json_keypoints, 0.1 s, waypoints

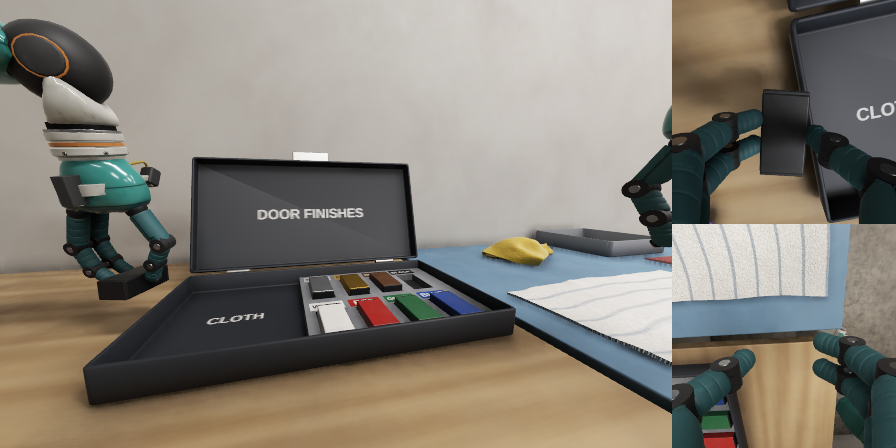R 429 -300 151, 0 1 -100, -94 -34 0, 46, tips 0 -32 146, 12 31 147, -12 31 147. L 444 323 85, 21 3 -98, 10 -99 -1, 31, tips 0 24 145, 12 -24 146, -12 -24 146. Base. Camera 192 13 189, 98 14 -14, 14 -99 0
{"right": {"points": [429.8, -300.4, 270.5, 460.1, -288.5, 150.5, 398.5, -311.0, 150.6], "thumb": [0.0, -31.8, 145.6], "index": [11.5, 31.0, 146.6], "middle": [-11.5, 30.8, 146.6]}, "left": {"points": [419.1, 319.8, 202.3, 446.8, 297.5, 84.9, 441.7, 348.6, 85.2], "thumb": [0.0, 24.5, 145.2], "index": [11.5, -24.0, 146.3], "middle": [-11.5, -24.1, 146.3]}, "base": [0.0, 0.0, 0.000]}

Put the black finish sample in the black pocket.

{"right": {"points": [430.3, -300.7, 270.6, 460.9, -288.6, 150.6, 398.8, -311.3, 150.7], "thumb": [0.0, -31.9, 145.6], "index": [11.5, 30.6, 146.6], "middle": [-11.5, 30.7, 146.6]}, "left": {"points": [451.8, 234.4, 202.5, 478.0, 218.3, 85.0, 474.7, 254.9, 85.0], "thumb": [0.0, 14.8, 142.2], "index": [11.5, -16.9, 144.3], "middle": [-11.5, -16.5, 144.2]}, "base": [0.3, -0.4, 0.000]}
